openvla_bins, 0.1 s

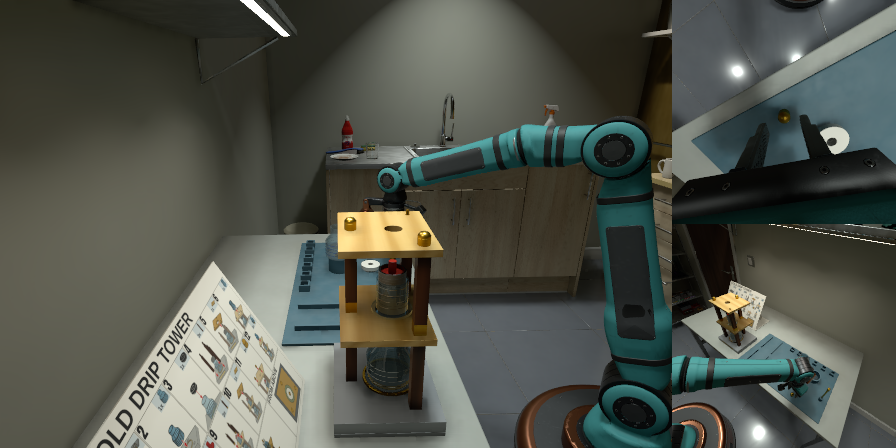R 181 74 1290, 3 94 33, -26 32 -91, 44. Camera 562, -2 -94 -33

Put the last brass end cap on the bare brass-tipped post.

128 134 130 128 128 128 101
